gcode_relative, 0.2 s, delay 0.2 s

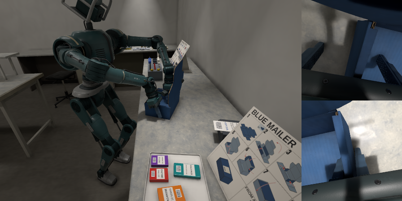R 520 -103 23, 35 -1 -94, 3 -100 2, 15. L 512 128 14, 9 -2 -100, 1 -100 2, 110. Base. Camera 794 -856 551, -36 81 -47, 92 39 -4

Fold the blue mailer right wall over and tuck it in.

T1 G91 G1 X1.0 Y-0.9 Z-1.5 A-1.9 B-1.5 C0.4 S33.0
T2 G91 G1 X0.0 Y0.0 Z0.0 A0.0 B0.0 C0.0 S110.0
